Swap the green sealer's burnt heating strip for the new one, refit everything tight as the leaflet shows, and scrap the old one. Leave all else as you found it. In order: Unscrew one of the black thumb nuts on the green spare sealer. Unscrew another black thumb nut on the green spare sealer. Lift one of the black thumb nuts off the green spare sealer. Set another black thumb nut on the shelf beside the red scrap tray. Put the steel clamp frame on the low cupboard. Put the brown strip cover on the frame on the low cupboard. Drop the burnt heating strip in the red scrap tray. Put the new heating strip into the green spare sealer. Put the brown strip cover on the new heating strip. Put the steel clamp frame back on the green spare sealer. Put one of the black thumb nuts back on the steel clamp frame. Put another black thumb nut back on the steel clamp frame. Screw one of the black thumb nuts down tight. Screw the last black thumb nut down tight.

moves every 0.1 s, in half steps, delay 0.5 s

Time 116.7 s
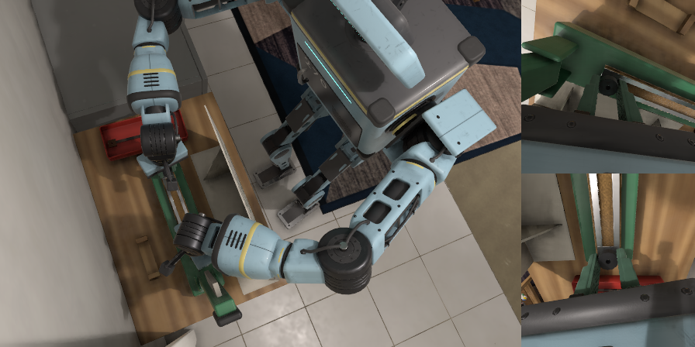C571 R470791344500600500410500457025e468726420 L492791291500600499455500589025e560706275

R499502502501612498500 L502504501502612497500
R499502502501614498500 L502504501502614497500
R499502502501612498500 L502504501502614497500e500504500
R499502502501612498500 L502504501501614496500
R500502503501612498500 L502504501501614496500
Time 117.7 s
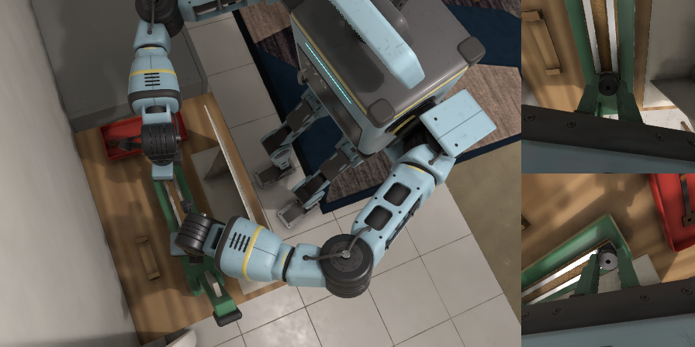C571 R470792344499600500507500600025e469730421 L492791291499600499600501494025e562711273

R500500500
R500498500500492500500 L500500500500492500500
R501498498500454500500 L500500500500454500500
R501500498500412500500 L500500500499412502500
R498500499499392502500 L500500500499392502500e496488502
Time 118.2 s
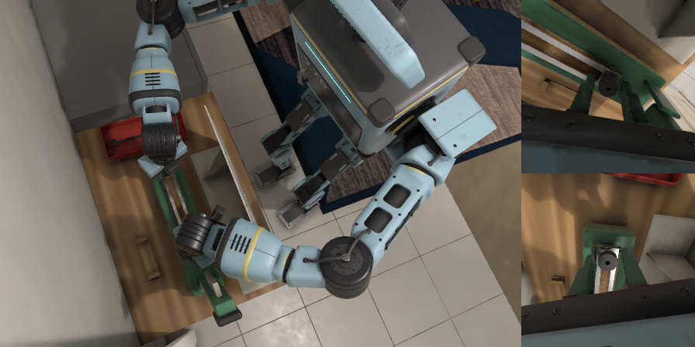C571 R470792345499600500577500563036e469732421 L492791291500600500564500423036e562713272

R500500500499388502500 L500500500499390502500
R501500498500388500500 L500498500499388502500
R501500498498388499500 L500498500499388502500
R500500500498388499500 L500500500499388502500
R499500502499388502500 L500500500499388502500e497488505
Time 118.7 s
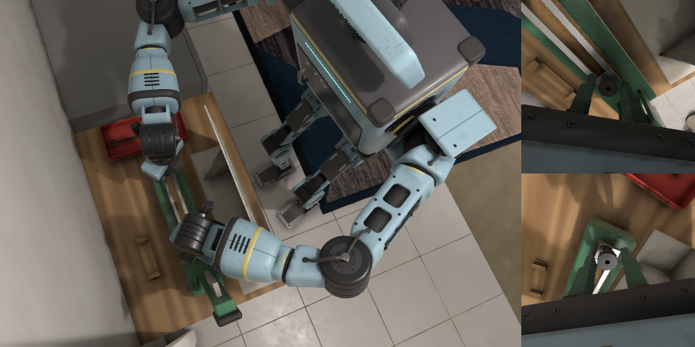C571 R470792345500600500544500590036e469732421 L492791291500600500591500458036e562713272

R500498500499388502500 L500500500499388502500
R500500500498388499500 L500500500498388503500
R500502500498388499500 L501502498499388502500
R500500500499388502500 L500498500499388502500e498488503
R500498500499388502500 L500498500499388502500
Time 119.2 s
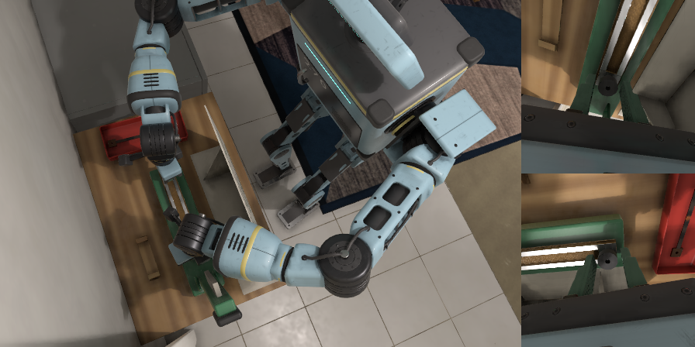C571 R470792344500600500444500583036e469730421 L492791291501600500582500557036e562711273

R500500500500388500500 L500500500499390502500
R500500500500388500500e498488499 L500500500499388502500
R500500500498396499500 L500500500499396502500
R500498500498436499500 L500500500499434502500e497486505
R500500500500476500500
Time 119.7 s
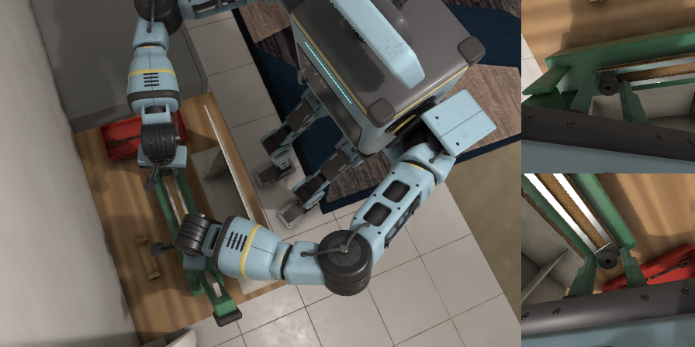C571 R470791344500600500400500493036e469728421 L492791291501600500491500600036e561708274

hold
R500500500500500500464 L501500498498500499464
R500500500500502500500
L500500500500500500500
hold
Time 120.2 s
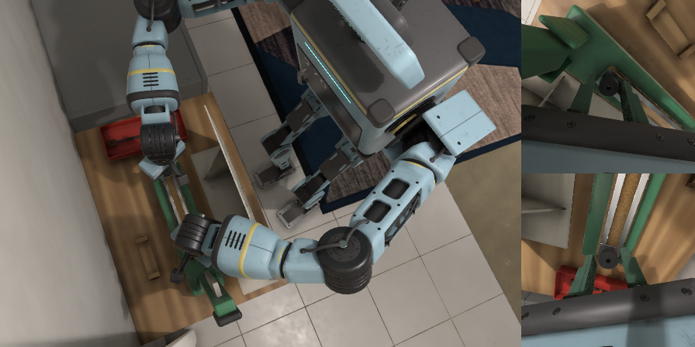C571 R470791344500600500436500423036e468726421 L492791291500600500422500562036e560705275

R500500500500508500500 L501500498500508500500
R500500500500546500500 L500500500501546498500
R500500500500588500500 L500500500501588498500
R500500500501608498500 L500500500501608498500
R500500500501612498500 L500500500502612497500
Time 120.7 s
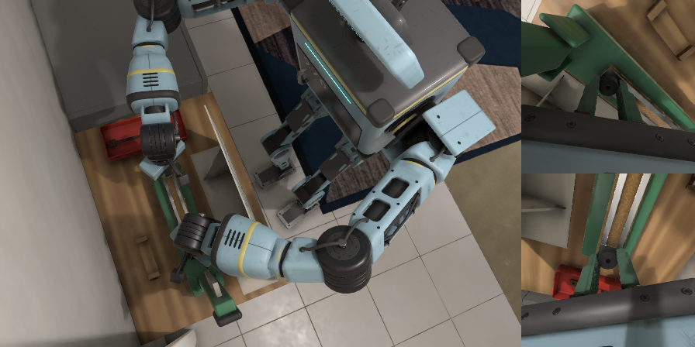C571 R470791344500600500437500423025e468726420 L492791291500600500422500562025e560705275

R500500500503612500500 L500500500502612497500
R500500500501612498500 L500500500501612498500
R500500500501612498500e500500500 L500500500501612498500e501504498
R500500500501612498500 L500498500500612497500
R500500500501612498500 L500498500501612496500
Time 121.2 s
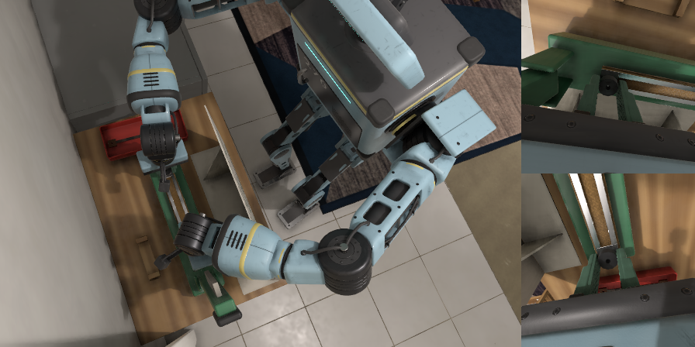C571 R470791344500600500403500477025e468727421 L492791291500600500475500597025e561707274

R500498500501612498500 L500498500502612497500
R500498500501612498500 L500498500502612497500
R500498500501612498500 L500496500502612497500
R500496500501612498500 L502496501502612497500e500500500
R499496502501612498500 L502496501502612497500
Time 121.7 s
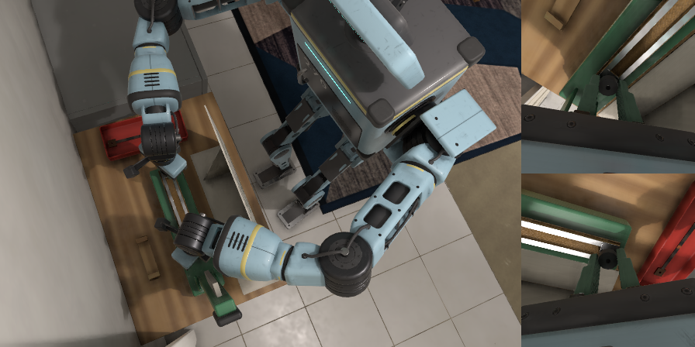C571 R470791344499600500431500572025e468728421 L492791291500600499571500570025e561709273

R499496502501612498500 L502496501501612496500
R499494502501604498500 L502494501501604496500
R499494502501566498500 L502494501500566497500
hold
R500494500500504500500
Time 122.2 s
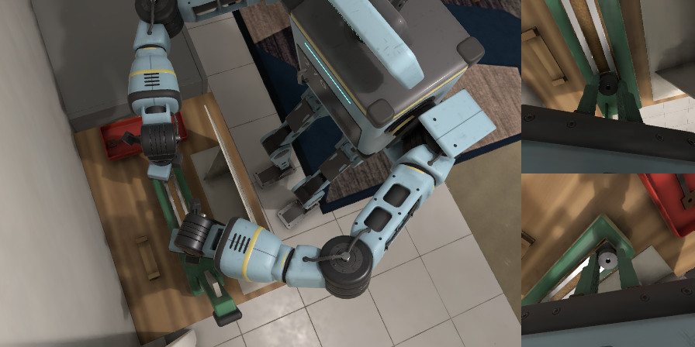C571 R470791344500600500528500596025e469731421 L492791291500600500596500473025e562711272

hold
hold
R499494502500500500511 L502494501500500497511
hold
hold
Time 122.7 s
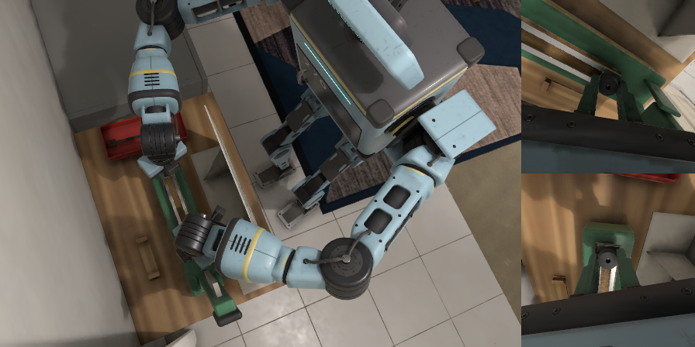C571 R470791344500600500578500563025e469733421 L492791291500600500564500423025e563713272

R502504501 L502504501
R503504500502492501500 L500504500500492500500
R500502500500452500500 L500502500499454502500
R500500500500412500500 L500500500499412502500e499492502
R500500500500392500500 L500500500499392502500
R500500500499388502500e497484498 L500500500499390502500
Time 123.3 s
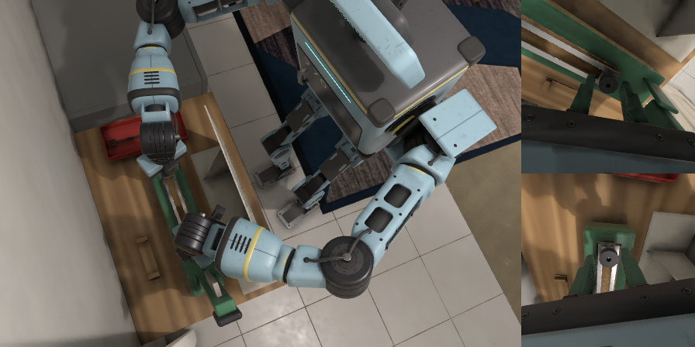C571 R470790344500600499578500563036e469732422 L492790291500600500564500423036e562712272

R500500500497388500500 L500502500499390502500
R500500500498390499500 L500500500499388502500e498490503
R500500500500388500500 L500500500499388502500
R500500500499388502500 L500500500498388503500
R500500500499388502500 L500502500498388503500
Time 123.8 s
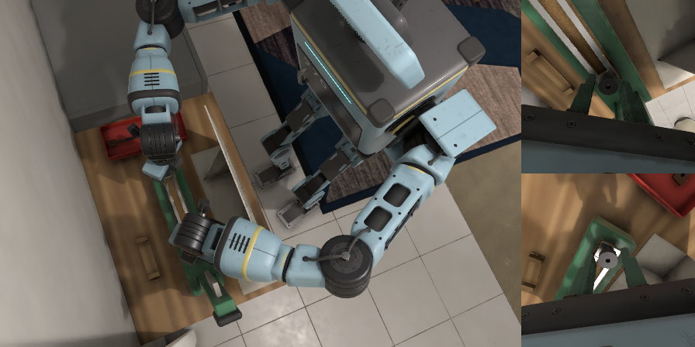C571 R470791344500600500534500594036e469731421 L492790291500600500595500468036e562712273

R500500500498388499500 L500500500499388502500e498488503
R500500500498388499500 L500500500499388502500
R500502500499388502500 L500498500499388502500
R500500500499388502500 L501500498499388502500
R500500500500388500500 L501500498498388503500e495490504
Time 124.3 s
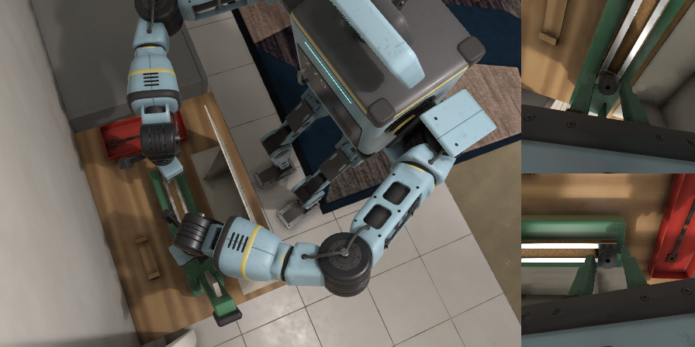C571 R470791344500600500436500577036e469729421 L492791291500600500576500565036e561710273

R500500500498388499500 L500500500498388503500
R500500500498396499500 L499500502499396502500
R500500500500436500500 L500500500500436500500
R500500500500476500500 L500500500500476500500
hold
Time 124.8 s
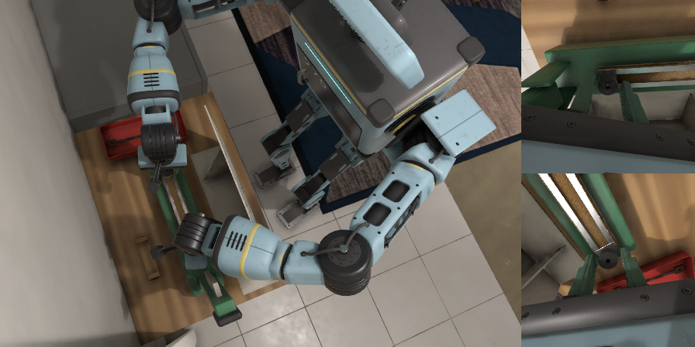C571 R470792344500600500402500483036e468727421 L492791291501600500481500598036e561708274

R500500500500500500464 L500500500500500500464
hold
hold
hold
R502500501500508500500 L501500498500508500500
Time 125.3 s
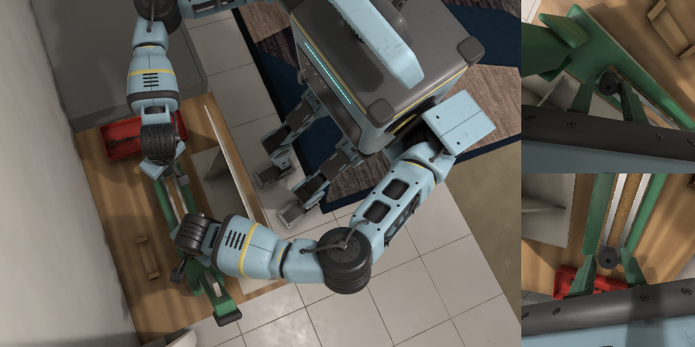C571 R470792344500600500437500423036e468726420 L492791291501600500422501562036e560706275

R502500501500548500500e500494500 L501500498500548500500e500498500
R502500501500588500500 L500500500501590498500
R500500500503608500500 L500500500501608498500
R500500500503612500500 L500500500501610498500
R500500500500614500500 L500500500501612498500
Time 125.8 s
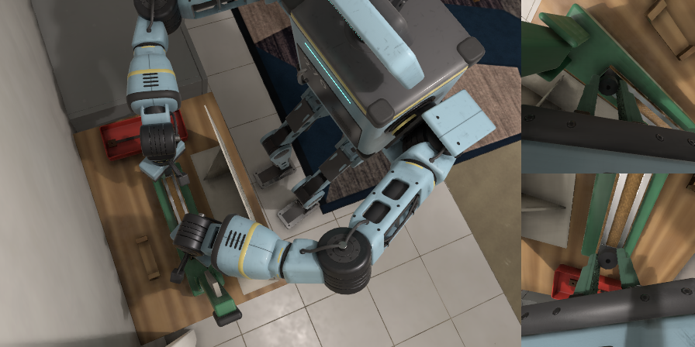C571 R470792344500600500437500422026e468726420 L492791291501600500421500562025e560706275

R500500500500612500500 L500500500501612496500
R500500500501612498500 L500500500501612496500
R500500500501612498500 L500500500501612498500e501504498
R500500500501612498500 L500500500501612498500
R500500500501614498500 L500500500502612497500
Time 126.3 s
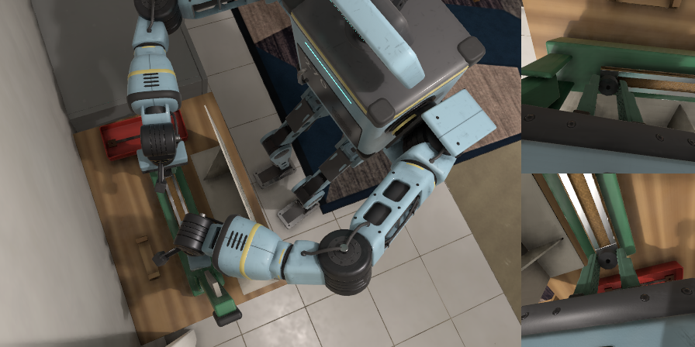C571 R470792344500600500401500486026e468727420 L492791291500600500485500599025e561708274

R500500500501612498500 L502500501502612497500
R500500500501612498500e500502500 L502500501502612497500
R499500502501612498500 L502500501501612496500
R499500502501612498500 L502500501501612496500
R499500502501612498500 L502500501502612494500e496502502
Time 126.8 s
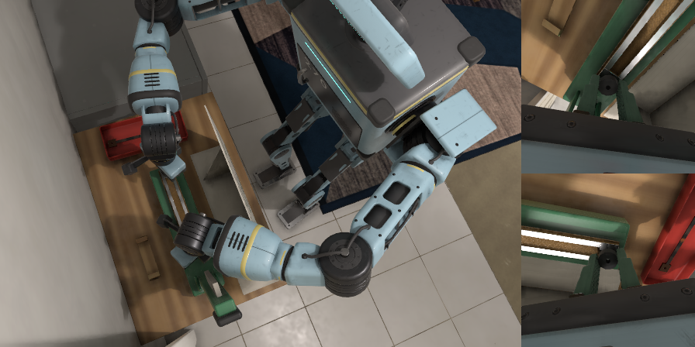C571 R470792344500600500439500579026e469729421 L492791291500600499578501562025e561710273

R499498502501604498510 L502500501502604494510
R499498502503566500500 L502500501501566496500
L500500500498524499500
R501500498500504500500
R501502498500492500500 L500500500500492500500
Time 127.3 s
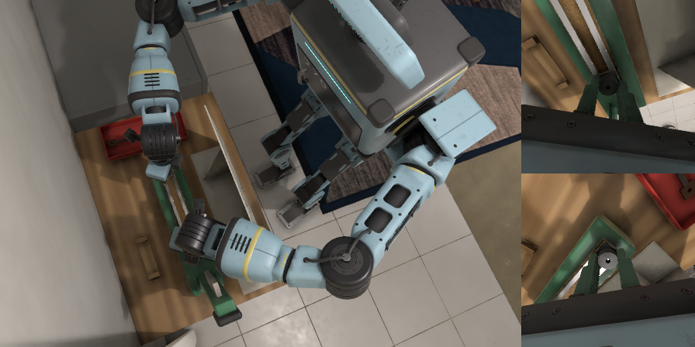C571 R470792344500600500538500593026e469731421 L492791291499600499593501464025e563712272

R500502500500452500500 L500500500500454500500
R500500500500412500500 L500500500499412502500
R500498500498392499500 L500500500499392502500
R500500500498388499500 L500498500499388502500e497488505
R500500500499388502500 L500500500499388502500
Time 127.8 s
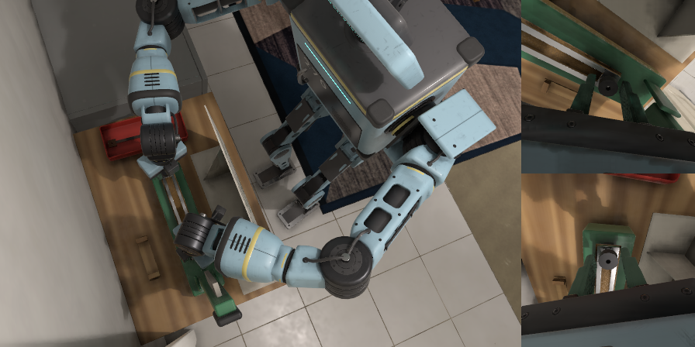C571 R470792344500600500578500563036e469732421 L492791291500600500564500423035e562713272

R500500500499388502500 L499498502499388502500
R502502501500388500500 L502504501499388502500
R500500500498388499500 L500500497498388503500e497490500
R500500500498388499500e496488499 L500500497498388503500
R500500500499388502500 L502500501499388502500
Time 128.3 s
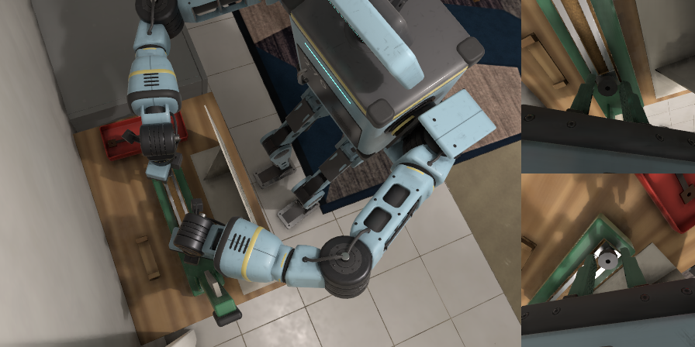C571 R470792344500600500514500599036e469731421 L492791291501600500599499488035e562712273

R500496500499388502500 L499496502500388503500
R502500501500388500500 L500500500500388503500e497488505
R500500500498388499500 L501500498499388502500
R498500499498388499500 L500500500497388500500
R500502500500390500500 L500502500499388502500
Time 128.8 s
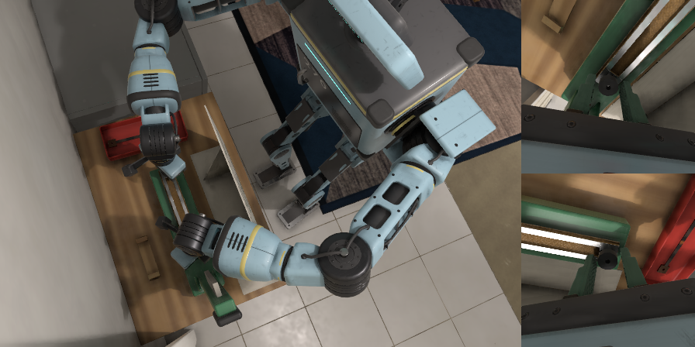C571 R470792345501600500421500562036e468729421 L492792291501600499560500580035e561710273

R500500500499396502500 L500500500498396503500
R500500500498434499500 L500498500499436502500
R500500500500476500500 L500500500500476500500
R500500500
R500500500500500500464 L500500500500500500464
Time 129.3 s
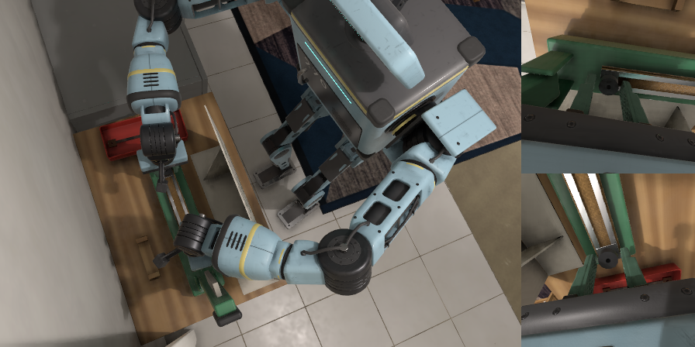C571 R470792344500600500407500463036e468726420 L492791291501600500461500592035e560707274

hold
hold
hold
R502500501500508500500 L502500501500508500500
R502500501500548500500 L502500501501548498500
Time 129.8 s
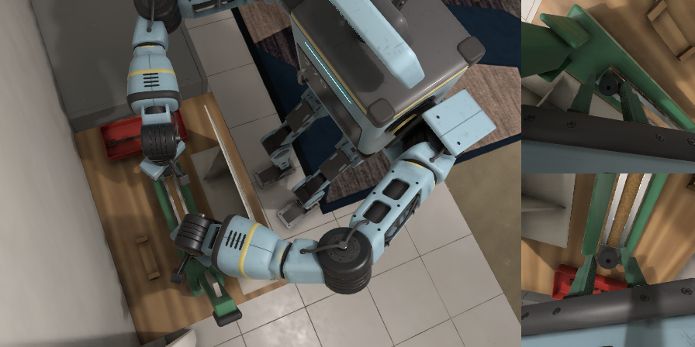C571 R470792344500600500437500423036e468726420 L492791291500600500421500562035e560706275

R502500501500588500500 L502500501500590497500
R500500500501608498500 L502500501500608497500e501506498
R500500500501612498500 L502500501501610496500
R500500500501612498500e500500500 L502500501501612496500
R500500500501612498500 L502500501501612496500
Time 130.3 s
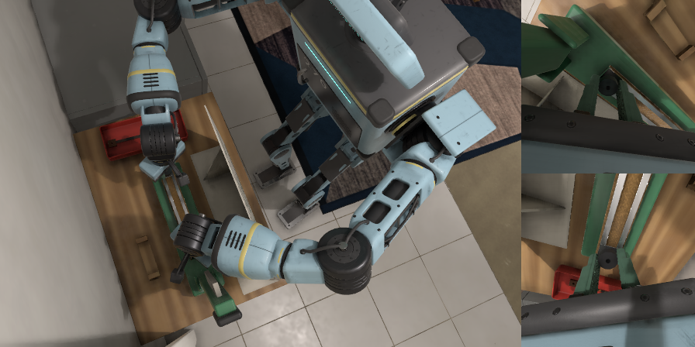C571 R470792344500600500435500424026e468726420 L492791291500600500423500564025e560706275

R500500500501612498500 L502500501501612498500
R500500500501612498500 L502500501502612497500
R500500500501612498500 L502500501502612497500e500504500
R500500500501612498500 L502500501502612497500
R500500500501612498500 L502500501502612497500
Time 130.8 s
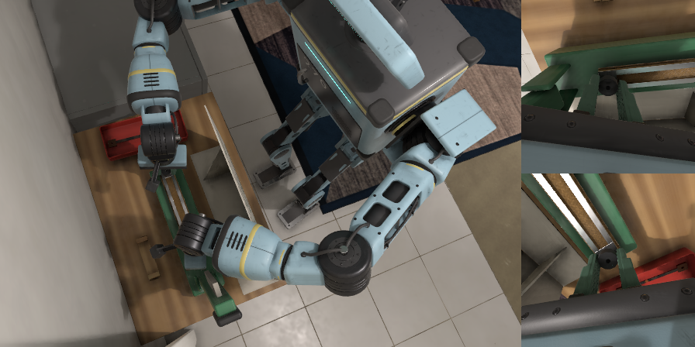C571 R470792344500600500400500508026e468727421 L492791291500600500506500600025e561709274

R500500500501612498500 L500500500501612496500
R499500502501612498500 L500500500501612496500
R499500502501612498500 L500500500501612496500
R499500502501612498500 L500500500501612496500
R499500502501604498500e501504498 L500500500501604496500e497500500
